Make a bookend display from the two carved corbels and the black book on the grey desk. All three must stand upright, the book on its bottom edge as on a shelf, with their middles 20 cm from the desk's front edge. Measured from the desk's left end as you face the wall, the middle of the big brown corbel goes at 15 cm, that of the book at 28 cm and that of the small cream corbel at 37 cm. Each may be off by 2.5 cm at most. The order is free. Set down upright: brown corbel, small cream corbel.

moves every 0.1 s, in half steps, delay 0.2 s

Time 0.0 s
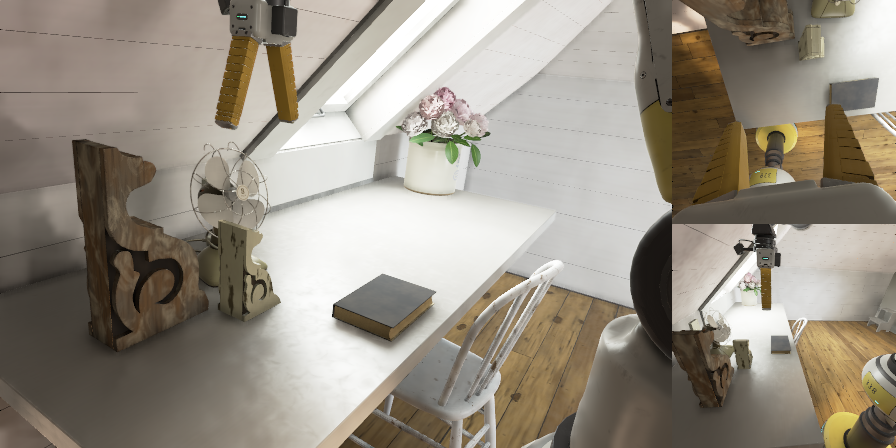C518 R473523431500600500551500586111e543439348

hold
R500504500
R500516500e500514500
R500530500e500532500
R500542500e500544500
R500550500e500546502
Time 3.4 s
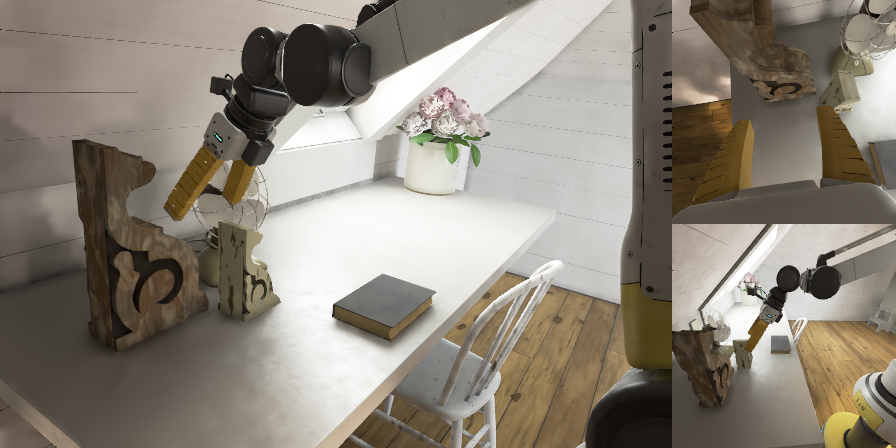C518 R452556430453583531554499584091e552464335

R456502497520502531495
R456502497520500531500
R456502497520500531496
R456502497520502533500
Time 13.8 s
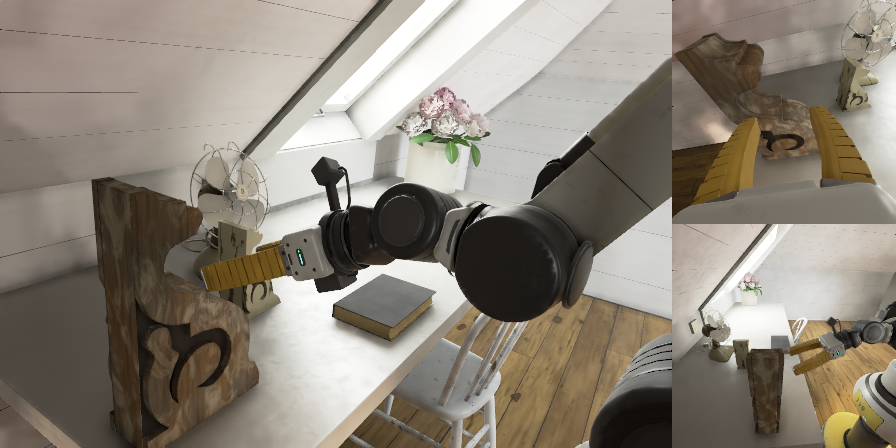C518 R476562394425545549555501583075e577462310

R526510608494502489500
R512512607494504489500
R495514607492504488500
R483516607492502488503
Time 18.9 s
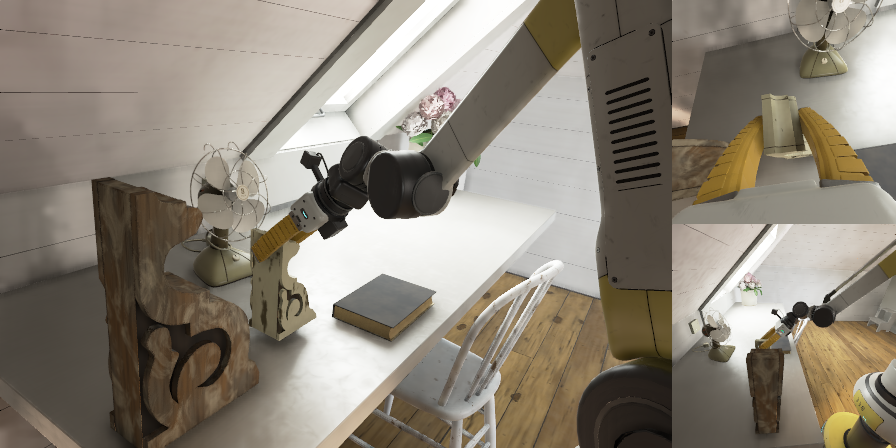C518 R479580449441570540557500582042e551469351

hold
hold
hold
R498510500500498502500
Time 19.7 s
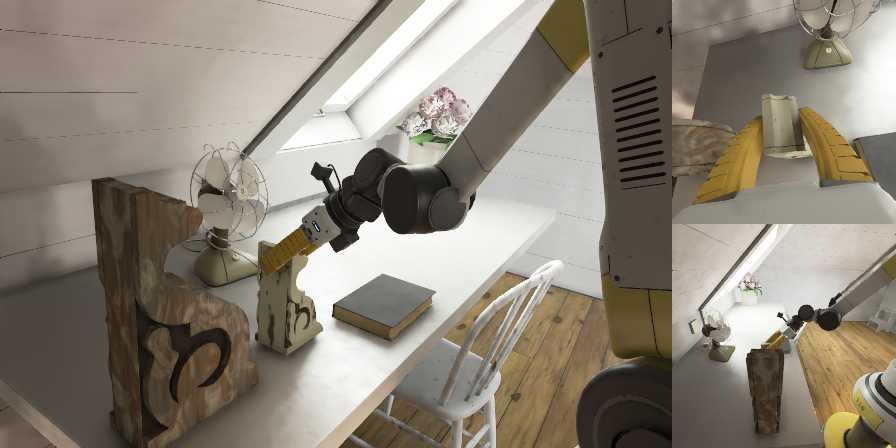C518 R481583445440570538555502584042e553468350

hold
hold
R500502498
hold
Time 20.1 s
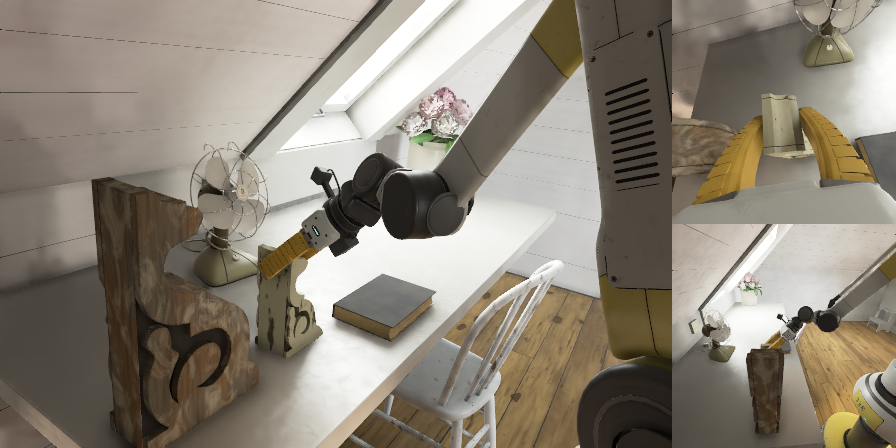C518 R481585445440571537555503584055e552469352

hold
hold
R507480495
R516458491
R528432485
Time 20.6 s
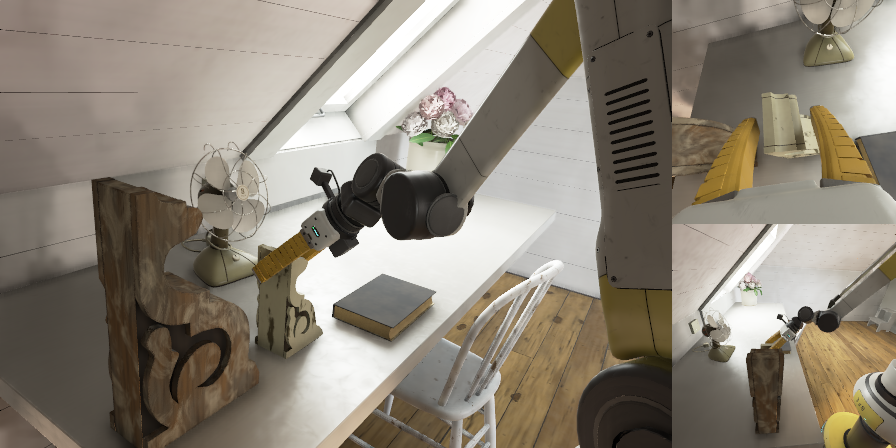C518 R481585445440571537555502584076e552469352

R537420491498500498500
R550434523496500491500
R563458559491500484500
R566488586486500479500
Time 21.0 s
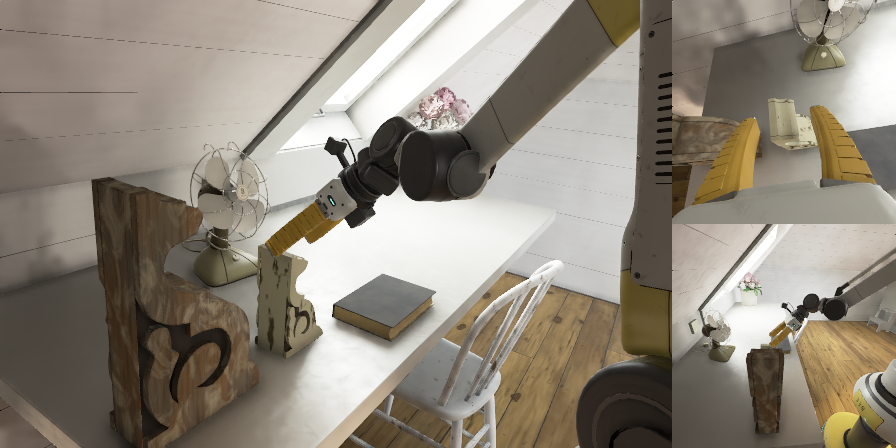C518 R488570443441572536555502584076e558464340

R562508591487500477504
R558526594487502477500
R548544590487502477511
R538562588487502477500
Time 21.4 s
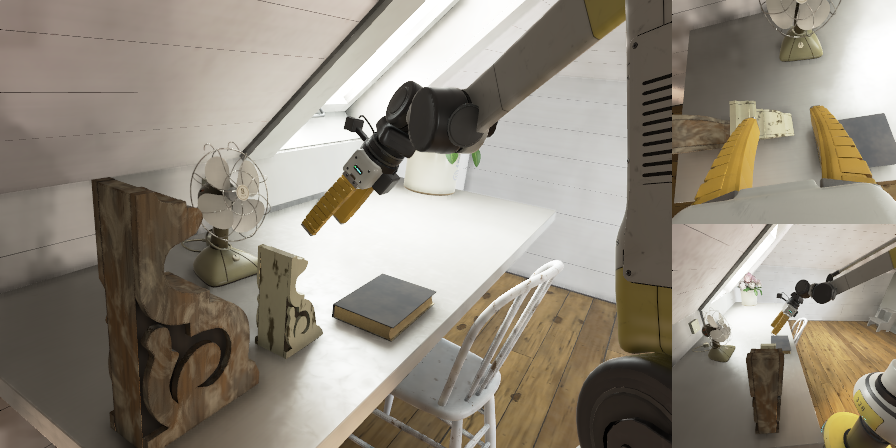C518 R501569460453584529554502584076e559466347

R530574580488502479518
R526582577490502481500
R521582572490500481507
R522582570490500481500
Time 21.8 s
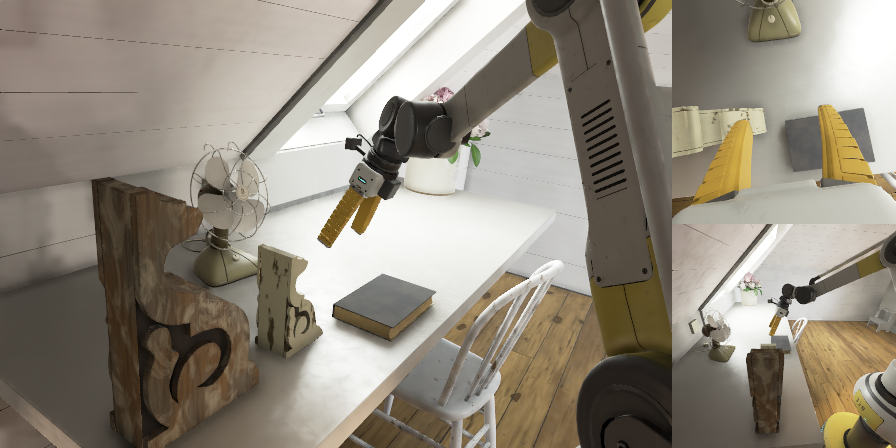C518 R509582479467592520555502583095e555476367

R519582572490502481506
R520580570492502482500
R519576565492500482503
R516558550493500486500
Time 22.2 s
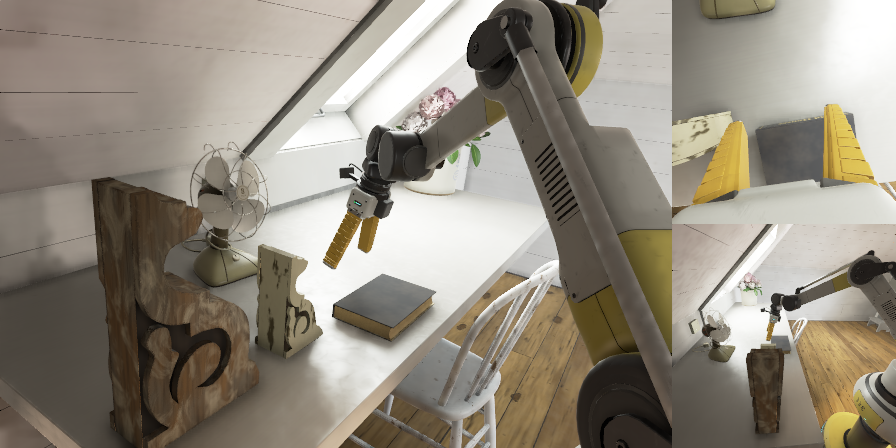C518 R514600494479597512556502583108e551492386

R511538533496500491500
R507518516
hold
R500500500
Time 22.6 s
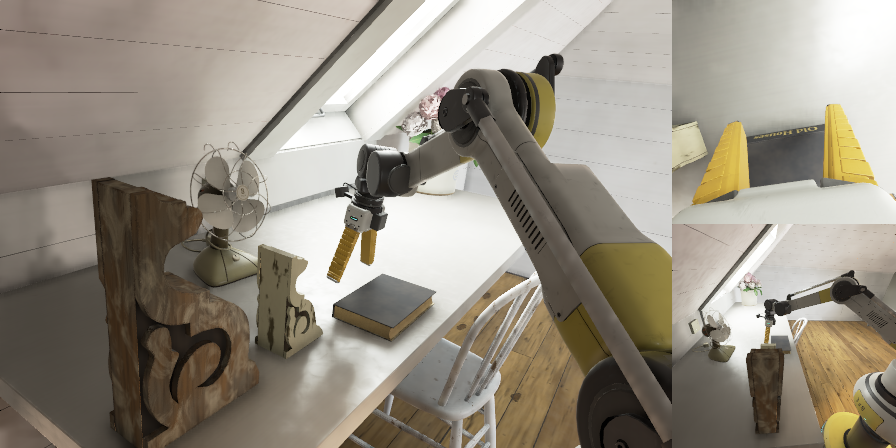C518 R517611504488599507556501583111e549510398

hold
R500502500
R500516498
R502534498
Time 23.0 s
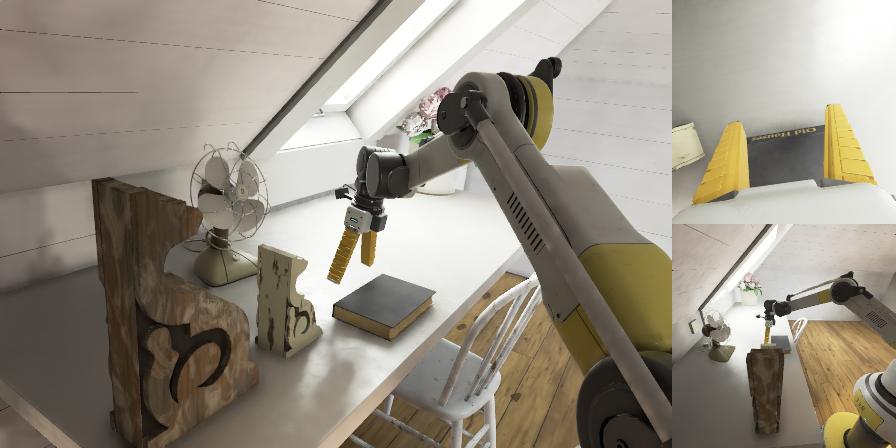C518 R517612504488599508556500583111e549511398

R507544495
R512542490
R519528486500502500500
R523512487500504498500
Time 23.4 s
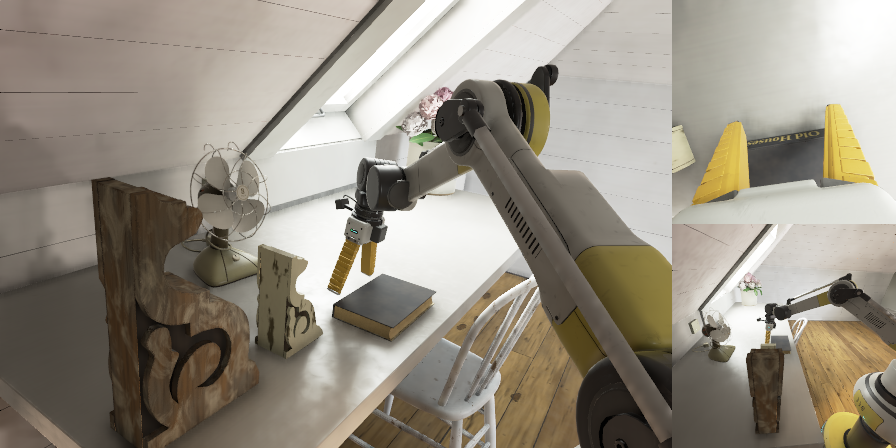C518 R518619503488599508556500583111e549513400

R527502487500510498500
R529500490498518500500
R533498489498524500500
R534500487500528500500
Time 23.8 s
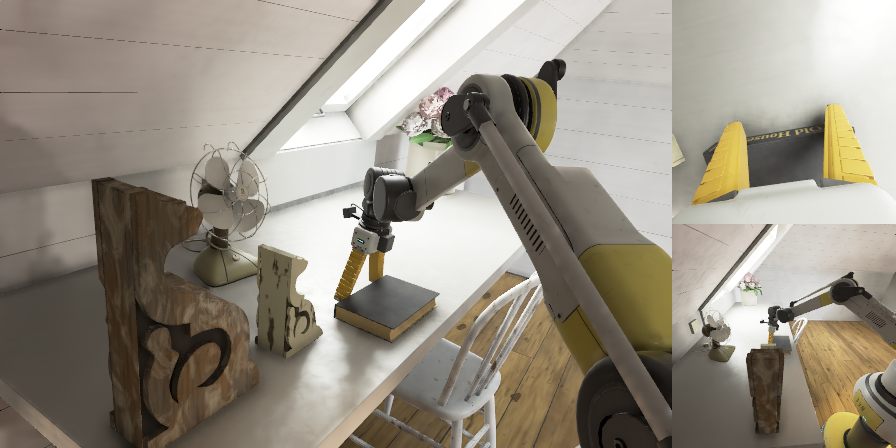C518 R523622500489599509560499580111e550511399

R534500485500528500500
R534500485500526500500
R532500482500526500500
R531500480500528500500
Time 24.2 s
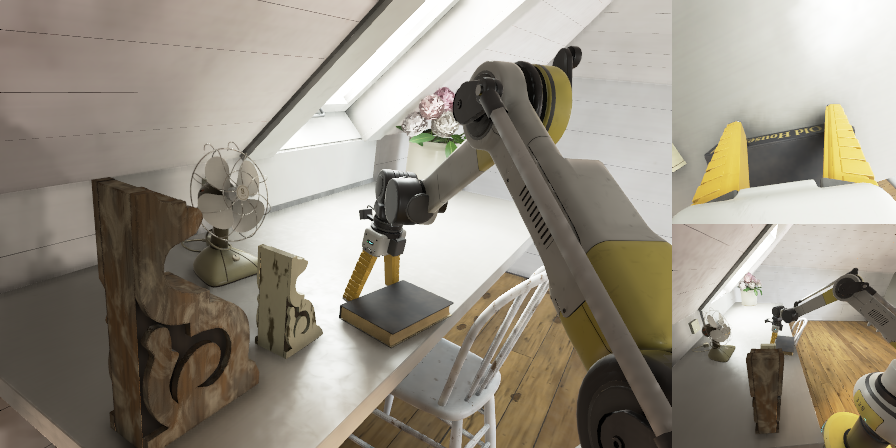C518 R530622498491599510574500567111e553507397

R531500478500528500500
R532500476498528502500
R528500475498528502500
R526500475500528500500
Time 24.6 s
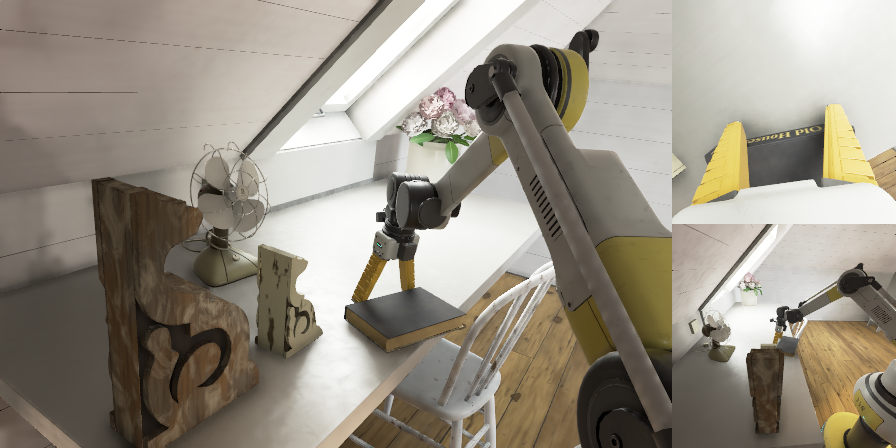C518 R537621493493599513586499552111e555503395

R524500472500528500500
R522500472500526500500
R519502478498522500500
R514500483500516500500
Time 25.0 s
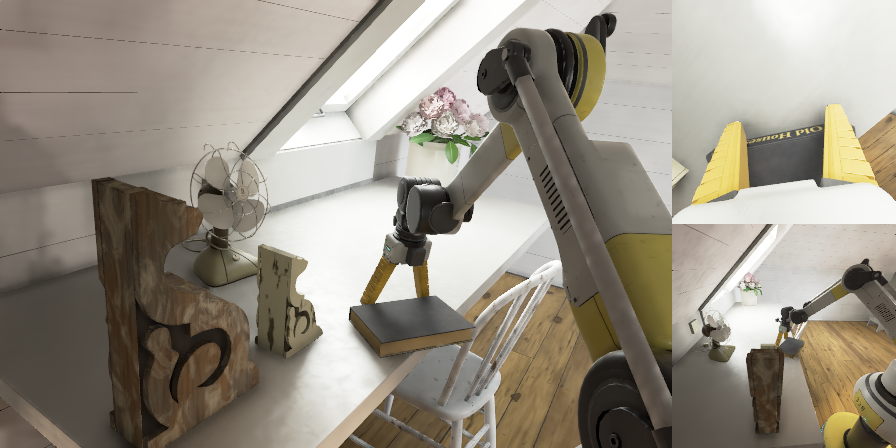C518 R542621488495599514594500534111e557499392

R508500491500510500500
hold
hold
R498480502499500506500
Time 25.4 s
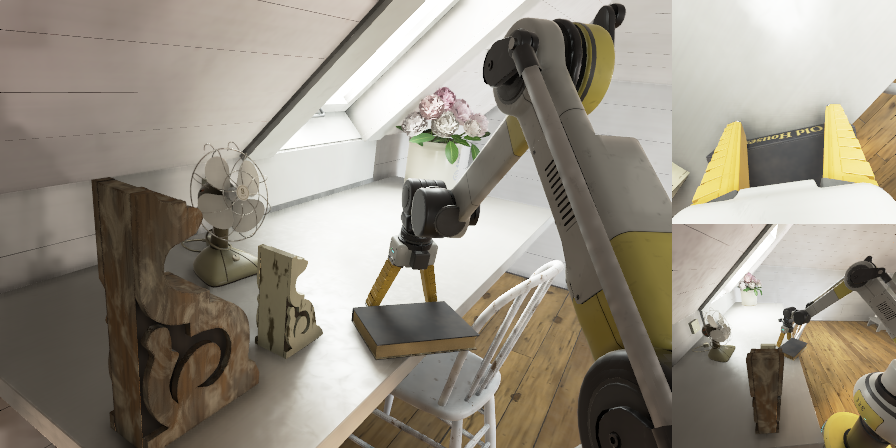C518 R545621485497599514597500525111e558496391

R499456504497502512497
R508438502498502520500
R517432497498502528492
R534452487496504536500
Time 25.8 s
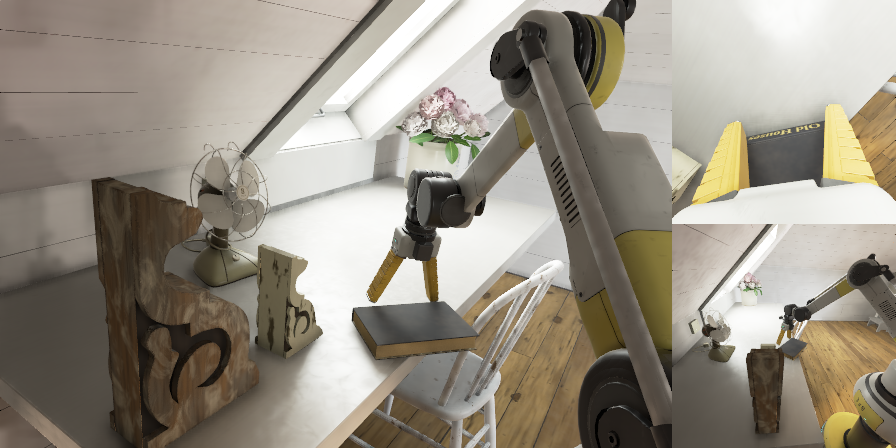C518 R545615486492599513597505524111e559494389

R546478477496504538487
R551492474496502540500
R553492472496502540494
R554492475496504540500
